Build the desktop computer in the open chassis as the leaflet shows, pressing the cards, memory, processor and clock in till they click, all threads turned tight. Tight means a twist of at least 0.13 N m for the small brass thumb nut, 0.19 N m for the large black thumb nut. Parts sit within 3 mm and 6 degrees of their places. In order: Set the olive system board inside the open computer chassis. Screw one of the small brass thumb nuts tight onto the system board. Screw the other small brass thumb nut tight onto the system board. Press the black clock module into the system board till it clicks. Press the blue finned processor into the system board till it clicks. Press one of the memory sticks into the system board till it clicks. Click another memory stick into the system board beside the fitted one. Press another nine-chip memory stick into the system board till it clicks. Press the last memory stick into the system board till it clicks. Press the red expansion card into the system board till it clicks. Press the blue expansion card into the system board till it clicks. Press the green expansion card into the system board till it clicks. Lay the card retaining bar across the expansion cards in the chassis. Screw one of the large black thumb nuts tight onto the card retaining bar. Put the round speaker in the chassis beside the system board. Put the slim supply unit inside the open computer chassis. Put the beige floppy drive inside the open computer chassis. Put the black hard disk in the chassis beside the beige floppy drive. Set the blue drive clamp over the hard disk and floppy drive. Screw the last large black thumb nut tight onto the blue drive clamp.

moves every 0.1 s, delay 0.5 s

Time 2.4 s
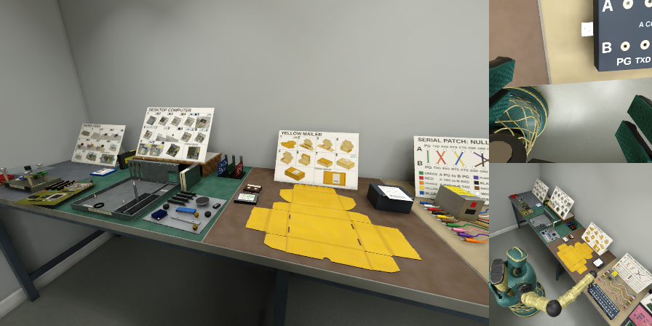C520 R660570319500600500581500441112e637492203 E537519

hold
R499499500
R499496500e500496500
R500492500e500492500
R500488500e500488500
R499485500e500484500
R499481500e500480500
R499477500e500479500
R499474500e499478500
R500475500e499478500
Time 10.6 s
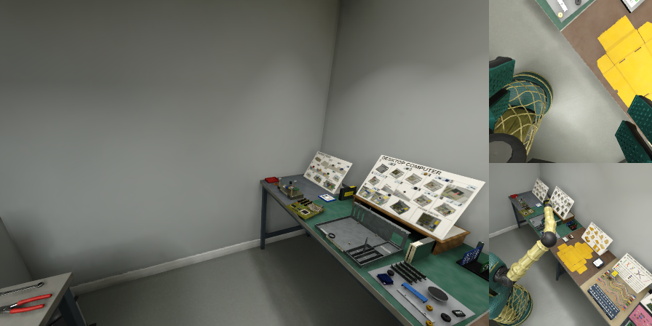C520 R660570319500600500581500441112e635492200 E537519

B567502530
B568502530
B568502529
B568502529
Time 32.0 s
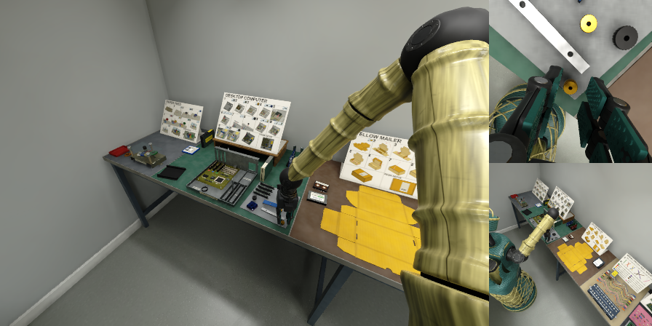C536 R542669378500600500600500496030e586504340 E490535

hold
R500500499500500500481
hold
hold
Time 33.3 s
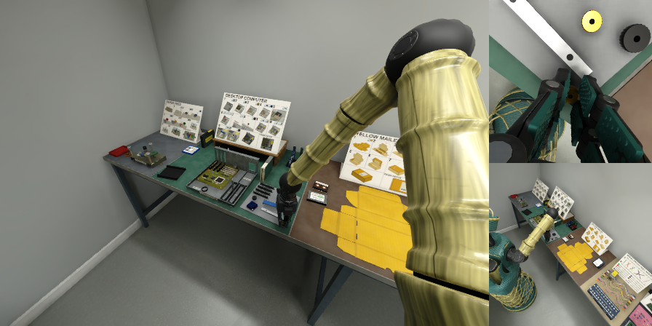C536 R542674378500600499600500496013e582508344 E490535

R493465504500491500500e522487482
R486465510500481500500e523494486
R479474516500472500500e518504496
R475484519500466500500e513514505
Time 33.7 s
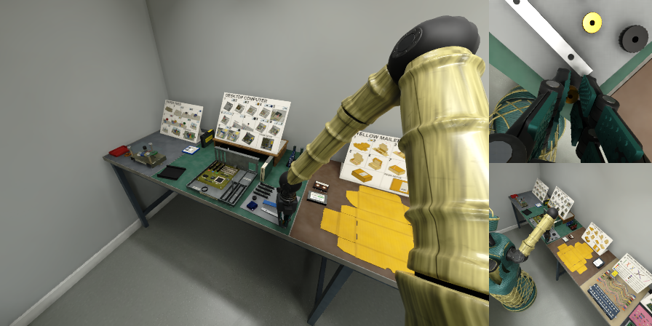C536 R542672378500600499600500496013e583506342 E490535

R473489521500463500500e508518510
R472489521500462500500e505518511
R472488520500462500500e503517511
R473488520500463500500e500517512
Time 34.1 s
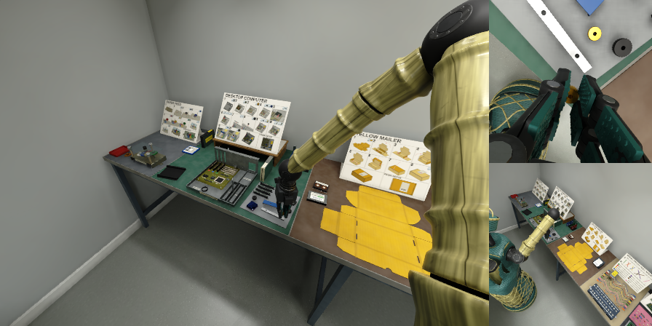C536 R539657380500600500599500511013e592501336 E490535

R473489520500463500500e498517512
R472489520501463501500e496516512
R472489520501462501500e494516512
R473488520500462500500e492516512
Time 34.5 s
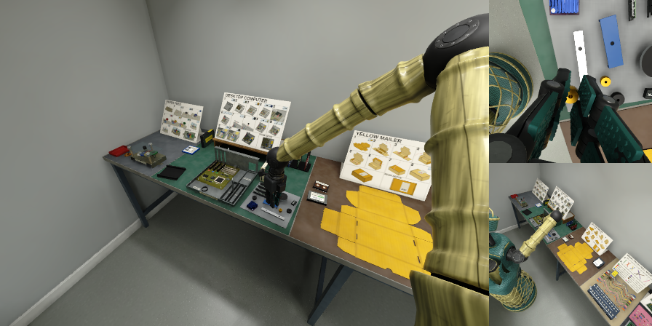C536 R528651389500600499580500561013e595507339 E490535

R473488520500463500500e491516512
R473488521500463501500e489515512
R472489520501462501500e487514512
R472490520501463500500e486515512
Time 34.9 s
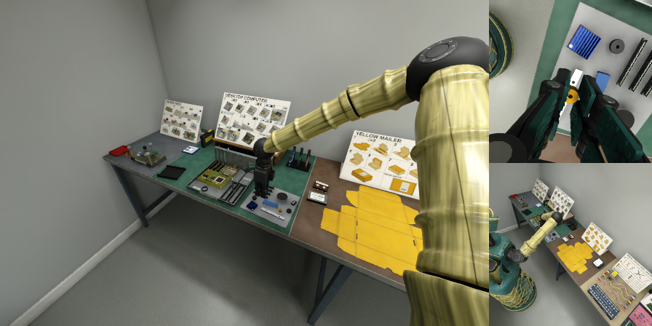C536 R516646397501600499535500594013e594515344 E490535

R473491520501463500500e484516513
R472493521500462500500e483518513
R472495521500462500500
R472497521501463500500
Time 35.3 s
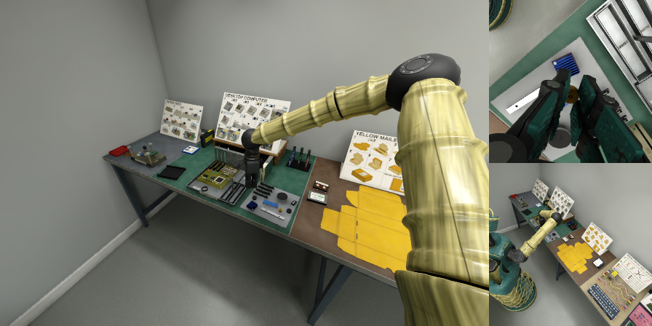C536 R504641406501600499479501598013e590521350 E490535

R471499521501463501500
R471500521500463501500e478522512
R471500521500462500500e475523512
R472502521501462500500e475521510
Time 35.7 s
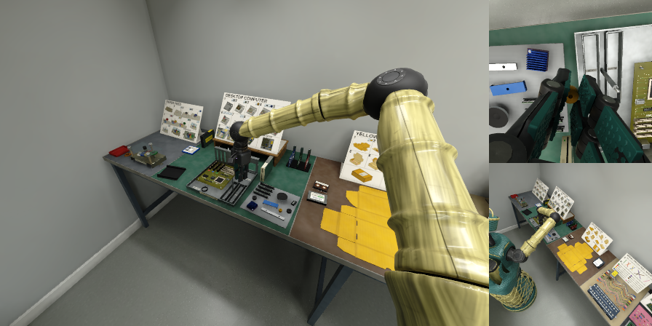C536 R492637415501600500429501571013e583529355 E490535

R471509521501463501500e472523510
R473520520501465501500e472528510
R480537515501474500500e477533509
R489549509501485500500e483533508
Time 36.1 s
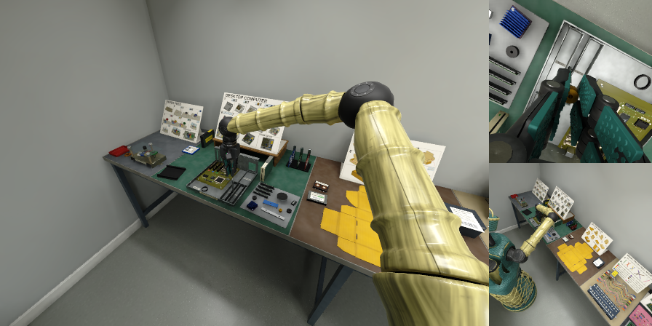C536 R479636424500600500402500522013e572537361 E490535

R495547503500493500500e490528505
R499537500e496522503
R500525499e499513501
R500515499
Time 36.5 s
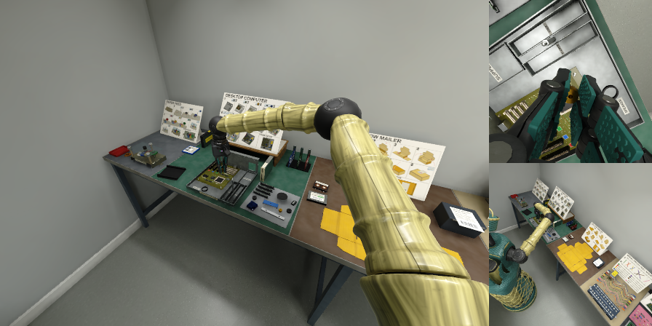C536 R467641434500600500406500467013e560548365 E490535

R500506500
hold
hold
hold
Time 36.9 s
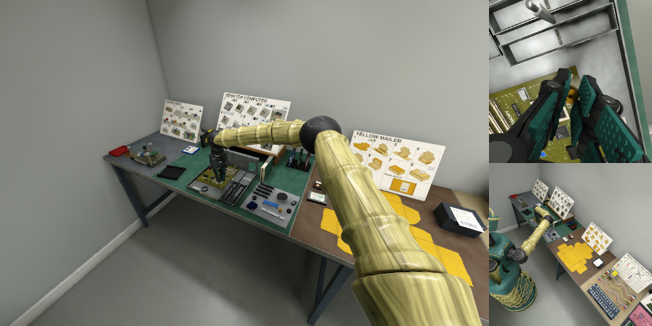C536 R464660436500600499411500453013e554561368 E490535

hold
R500503499
R500506499500500501500
R499508499
R499508499
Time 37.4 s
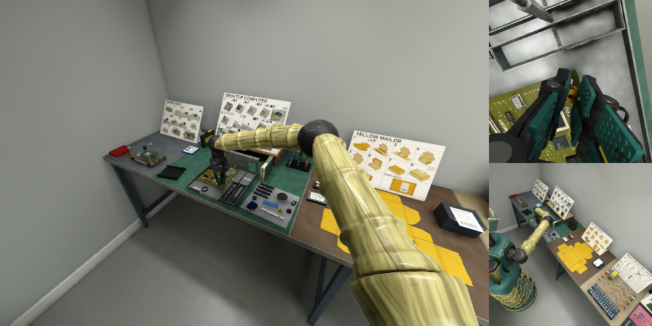C536 R464664436500600500411500454013e553563368 E490535

R499509499
R500508500
R500507500
R500506500
R500504500
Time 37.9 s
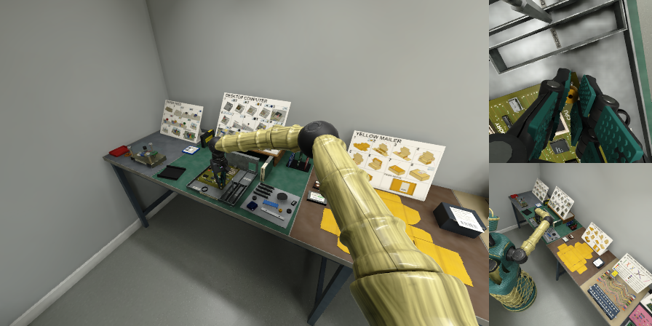C536 R464666435499600500411499454013e553564368 E490535

hold
hold
R500501500500522500500
R500501500500544500500
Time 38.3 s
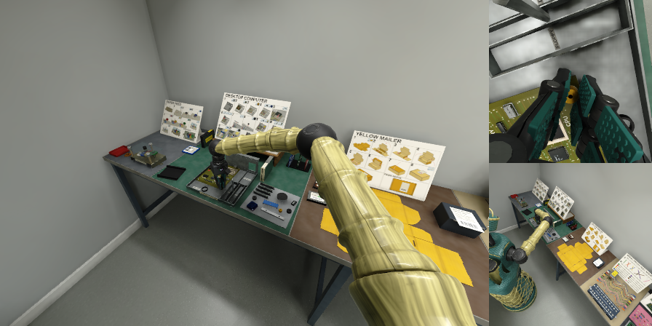C536 R464670435499600500411499454013e553566368 E490535

R500501500500552499500
R500501500500552499500
R500501500500552500500e492489498
R500501500500552499500
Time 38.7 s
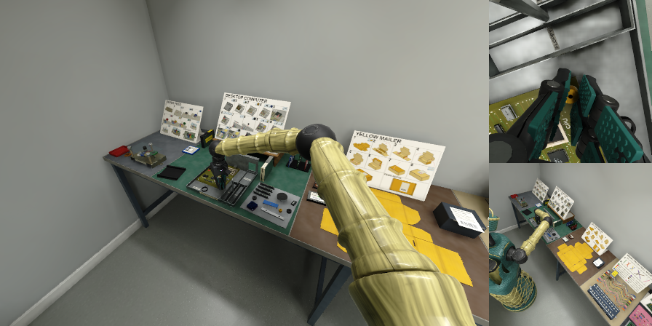C536 R464671435499600500410499457013e552566368 E490535

R500501500500552499500e490491498
R500501500500552500500
R500501500500553500500
R500501500499554499500e487490497
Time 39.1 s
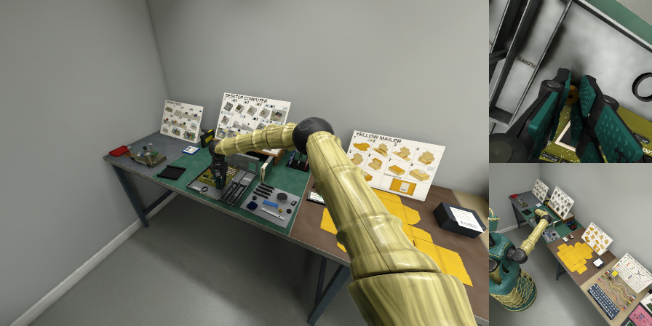C536 R464671435500600500406500533013e549561368 E490535

R500501500499554499500
R500501499500555500500
R500501499500555500500e487490497
R500501499499555500500
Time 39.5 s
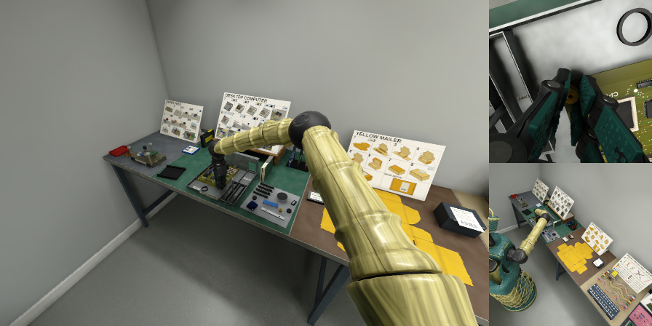C536 R464670435500600501457499590013e545556367 E490535

R500501499499555500500
R500501499499555499500
R500501499499557500500e482490495
R500501499499558500500
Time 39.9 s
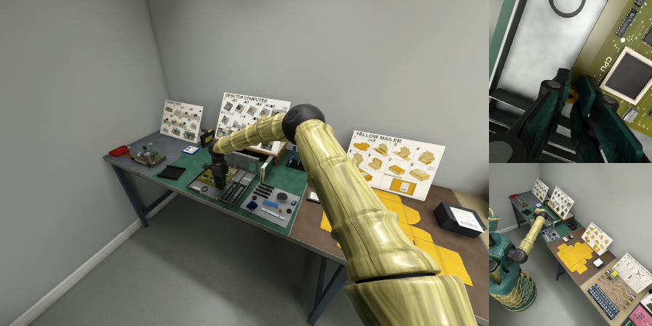C536 R464670435500600500537500593013e539550365 E490535

R500501499499557500500e481491494
R500501499499557500500
R500501499499558500500e479492493
R500501499499557500500
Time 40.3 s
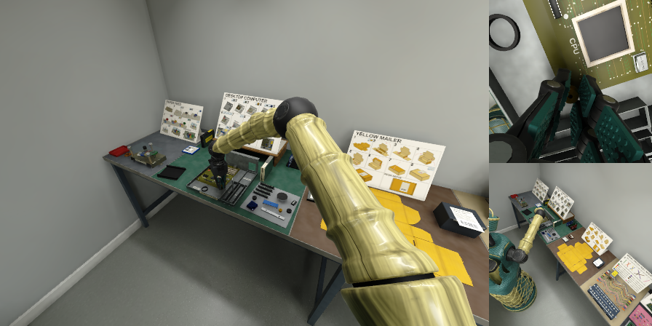C536 R464670435500600500594500535013e532545363 E490535

R499501499499557500500e479494492
R499501499499557500500
R499501499499555500500
R500501499499536500500
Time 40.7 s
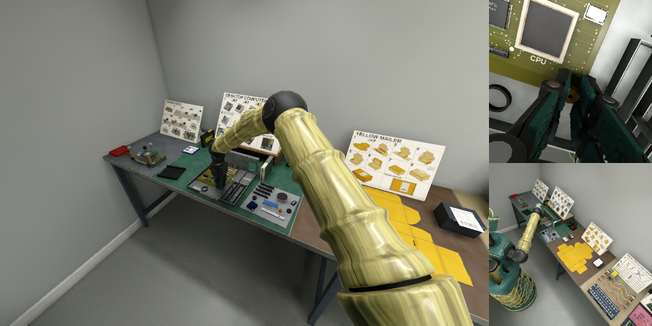C536 R464670435500600500587500451013e524541360 E490535

R500501499499513500500
R500501499499502500500
hold
R499501499499500500511
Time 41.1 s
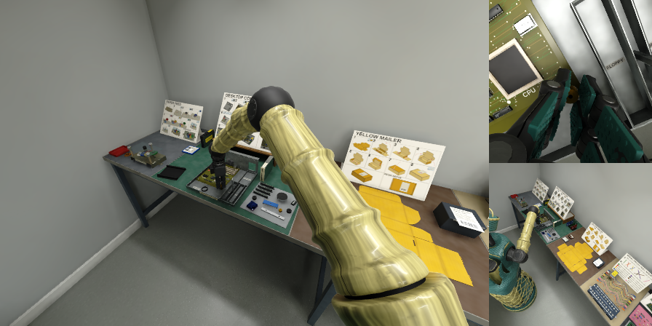C536 R464670435499600500519500402013e514537356 E490535

hold
hold
R500500500
R500499500500497500500
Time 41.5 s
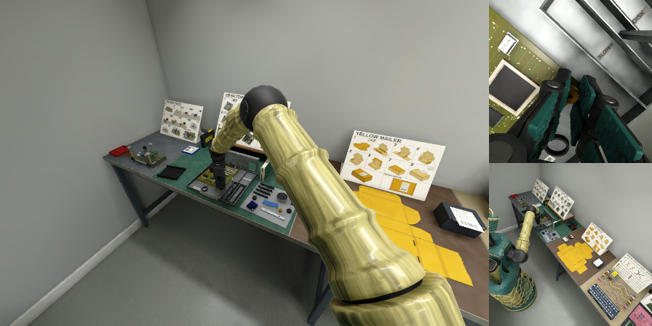C536 R464670435499600500497500400013e510536354 E490535

R500499500500478500500
R500500500500455500500e521505509
R501500500500445500500
R500500500500443500500
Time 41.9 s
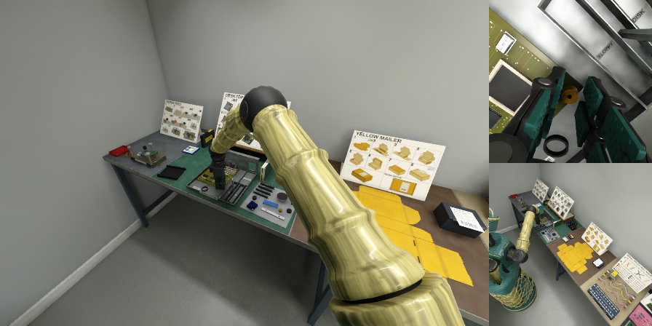C536 R464671435499600499497499400024e510537354 E490535

R499500500500442500500e525511510
R499499500500442501500
R501499500500443501500
R501500500500443500500
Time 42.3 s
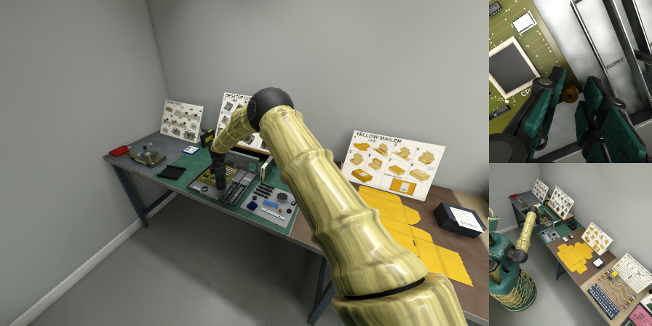C536 R464671435500600499540499409024e514538356 E490535

R499500499500443500500e519512507
R499500500500443500500
R500500500500444500500
R501500500500445501500e519513506
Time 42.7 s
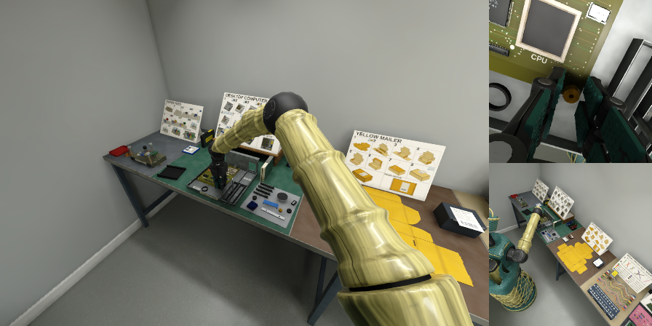C536 R464671435500600499596500472024e525542360 E490535

R500499500500445501500
R500500500500445500500
R499500499500445500500e514513504
R499500499500446500500
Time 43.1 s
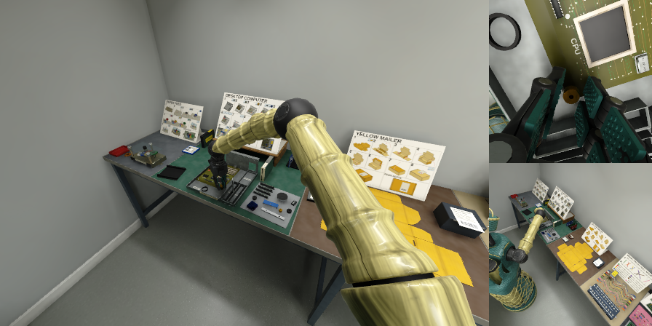C536 R464671435501600499584500555024e532546363 E490535

R500500500500446500500
R500500500500447500500e514512502
R500500500500448501500e516517504
R501500500500448501500e515517504
